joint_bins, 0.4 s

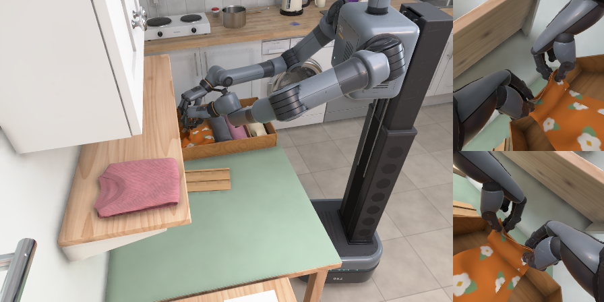R joints 30 25 -29 79 41 -33 -4, 721 -114 929, 33 22 -92, 79 47 40, 0, tips 18 42 121, 24 58 124, 6 58 123, -14 43 57. L joints 71 29 -102 75 2 -46 114, 701 -26 930, 39 -8 -92, -91 12 -40, 0, tips 17 -41 122, 24 -57 124, 6 -56 123, -14 -43 56. Torso joints 748. Base. Camera 509 1063 1699, 3 -77 -64, -100 -1 -5

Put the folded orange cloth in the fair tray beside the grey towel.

119 130 126 133 126 127 128 1 128 128 128 128 128 128 128 128 128 128 128 128 122 126 127 130 126 127 128 0 128 128 128 128 128 128 128 128 128 128 128 128 128 128 128 128
